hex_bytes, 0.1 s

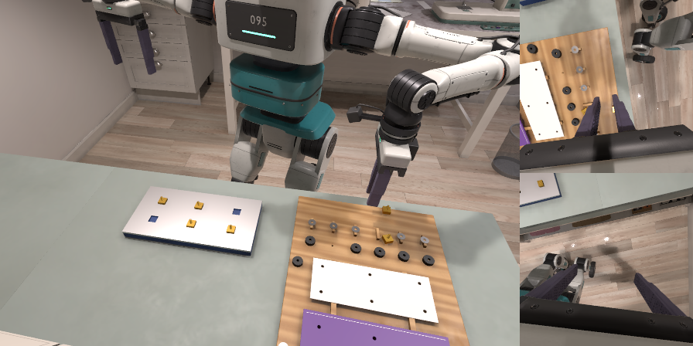R -364 357 862, 0 100 0, -86 0 51, 128. L 259 508 484, -1 100 0, 23 1 97, 28. Base. Camera 587, 0 67 74, 100 0 0

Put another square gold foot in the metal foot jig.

800800800800800800000748858840800800800C85800800800
